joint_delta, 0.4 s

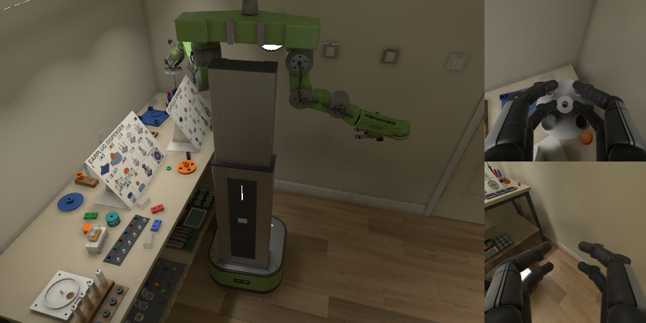R joints 88 7 59 10 103 -143 23, 264 -546 160, 67 51 -54, 60 -80 0, 40, tips 18 -28 147, 18 28 146, -18 28 146, -18 -28 147. L joints 29 20 57 26 0 -83 150, 622 602 288, 28 58 -76, 89 -45 -1, 21, tips 18 19 147, 18 -19 147, -18 -19 147, -18 19 146. Torso joints 820. Base. Camera -1244 -220 1150, 75 15 -64, 19 -98 -1

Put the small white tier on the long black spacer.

R500499500501500501500501t500501500i500500500m500500500r500500499 L499503460495472546501499t500500500i500500500m500512495r500488496 B500500500
